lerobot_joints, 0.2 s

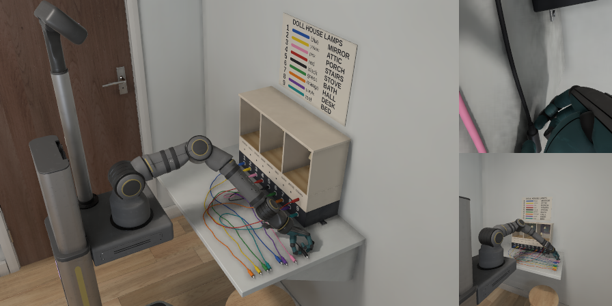R joints 0 73 -45 78 -51 -13 48, 566 -342 1, -6 -58 -81, 99 -11 0, 8, tips 15 24 90, 15 54 91, 5 36 62. Torso joints 558. Base. Camera -234 -1272 1189, 40 74 -54, 88 -47 0
{"j1.pos": -0.2, "j2.pos": 72.8, "j3.pos": -44.7, "j4.pos": 78.4, "j5.pos": -50.9, "j6.pos": -12.6, "j7.pos": 48.3, "grip.pos": 10, "thumb_x.pos": 14.5, "thumb_y.pos": 24.3, "thumb_z.pos": 90.1, "index_x.pos": 14.7, "index_y.pos": 54.2, "index_z.pos": 91.4, "middle_x.pos": 5.3, "middle_y.pos": 36.4, "middle_z.pos": 62.0, "t1.pos": 558.1, "forward.pos": 0.0, "left.pos": 0.0, "turn_left.pos": 0.0}

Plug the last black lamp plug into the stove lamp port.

{"j1.pos": -0.4, "j2.pos": 73.1, "j3.pos": -44.8, "j4.pos": 78.4, "j5.pos": -50.5, "j6.pos": -12.8, "j7.pos": 48.2, "grip.pos": 10, "thumb_x.pos": 14.5, "thumb_y.pos": 25.3, "thumb_z.pos": 90.2, "index_x.pos": 14.6, "index_y.pos": 53.2, "index_z.pos": 91.5, "middle_x.pos": 5.3, "middle_y.pos": 37.0, "middle_z.pos": 61.4, "t1.pos": 557.9, "forward.pos": 0.1, "left.pos": 0.0, "turn_left.pos": 0.0}
